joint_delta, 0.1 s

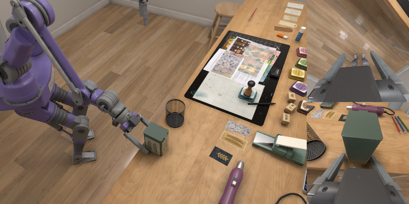R joints 36 36 150 -8 32 16, 442 -583 20, 56 -56 -61, -71 -70 0, 80. L joints -18 33 78 -3 82 18, 555 -9 243, 0 0 -100, 0 -100 0, 80. Torso joints 268. Camera 353 -1081 819, 14 66 -74, 97 -25 -4

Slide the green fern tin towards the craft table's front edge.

R499494502498500502500 L500500500500500500500
